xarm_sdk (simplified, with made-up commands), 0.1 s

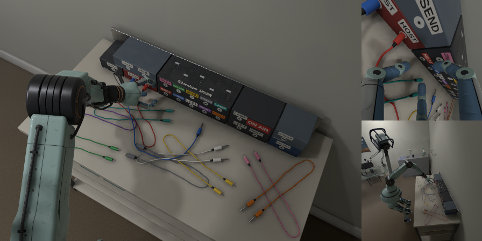R 629 179 76, 72 -32 -62, 10 -83 54, 51, tips 0 -34 146, 29 17 147, -29 17 147. Base. Camera 70 -257 1046, 45 24 -86, 50 -87 2
arm.set_servo_cartesian([628.6, 179.0, 75.6, 138.8, -34.6, 33.4])
arm.set_gripper_position(306)
arm.move_thumb(0.0, -33.5, 146.5)
arm.move_index(29.3, 16.8, 146.5)
arm.move_middle(-28.9, 17.0, 146.8)
base.move(0.0, 0.0, 0.0)

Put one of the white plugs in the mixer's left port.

arm.set_servo_cartesian([620.8, 121.6, 74.4, 140.6, -28.1, 24.8])
arm.move_thumb(0.0, -32.8, 146.6)
arm.move_middle(-28.4, 16.9, 146.9)
